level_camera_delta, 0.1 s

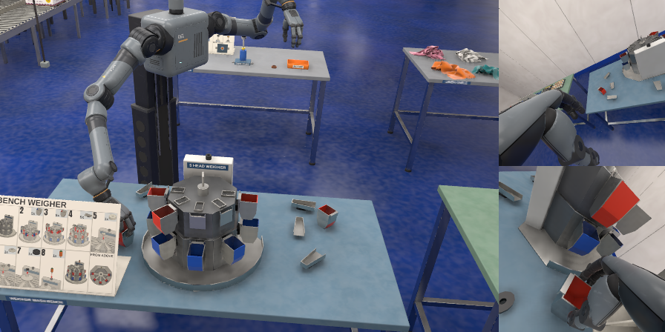R -416 1077 1334, -1 100 1, 89 1 -45, 50, tips 16 11 124, 26 77 125, 6 78 125, -13 40 67. L 210 552 2052, 1 100 1, -45 0 90, 69, tips 17 -4 124, 27 -89 125, 6 -89 125, -13 -40 67. Base. Camera 1865, 2 51 86, 100 -5 0

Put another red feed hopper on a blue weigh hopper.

R500499500500500500483t502522497i499493499m500491498r500500497 L500500500500500500501t500500500i500500500m500500500r500500500 B500500500
